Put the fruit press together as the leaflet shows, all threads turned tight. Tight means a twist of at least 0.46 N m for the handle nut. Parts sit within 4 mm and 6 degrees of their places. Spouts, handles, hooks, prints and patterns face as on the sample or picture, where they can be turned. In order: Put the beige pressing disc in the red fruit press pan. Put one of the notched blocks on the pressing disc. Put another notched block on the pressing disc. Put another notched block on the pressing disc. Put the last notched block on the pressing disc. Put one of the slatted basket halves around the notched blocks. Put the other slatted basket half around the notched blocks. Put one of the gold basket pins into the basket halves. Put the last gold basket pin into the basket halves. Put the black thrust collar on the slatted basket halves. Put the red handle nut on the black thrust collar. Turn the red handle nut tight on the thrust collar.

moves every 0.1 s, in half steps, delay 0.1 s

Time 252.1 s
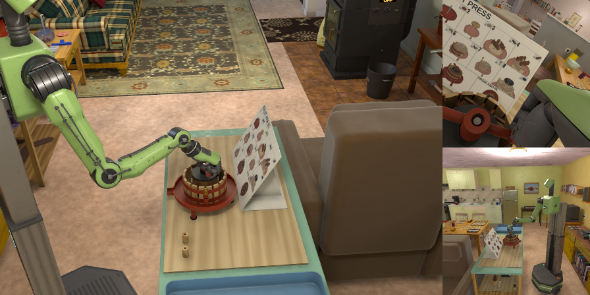C535 R487776600503600506600497506000t521544580i517549624m506543575r490541566e400737554

R480498495i501493498
R484500497i502490497
Ri502490496
R498500500i501493497
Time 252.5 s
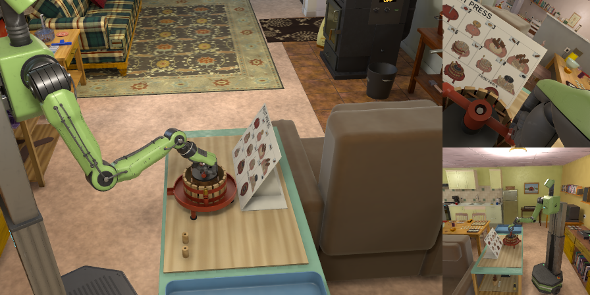C535 R484776598503600506600497506000t521544580i518546624m506543575r490541566e398738551

Ri501494497
Ri501495498
R496498502
R494498500
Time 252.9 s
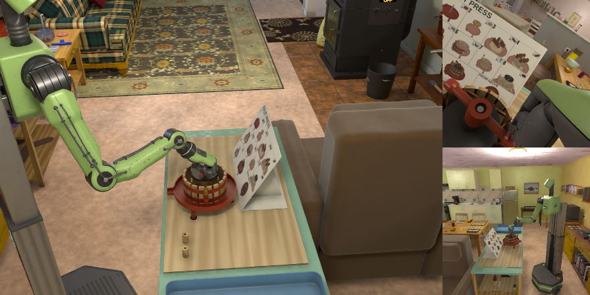C535 R484776598503600506600497506000t521544580i519541622m506543575r490541566e397738551

R490500499i500495497
R490500499i500496498
R492498499
Ri500497499
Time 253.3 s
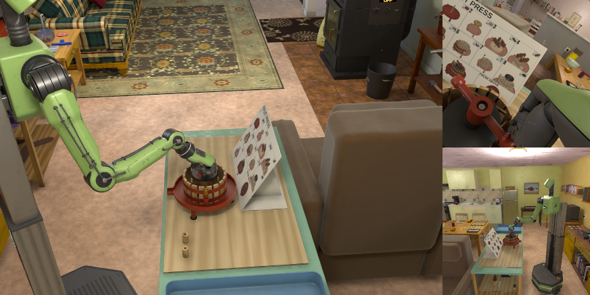C535 R482776598503600506600497506000t521544580i519539621m506543575r490541566e396738550

R498500500
hold
Ri499500500
Ri499505502
R498500500i499506502
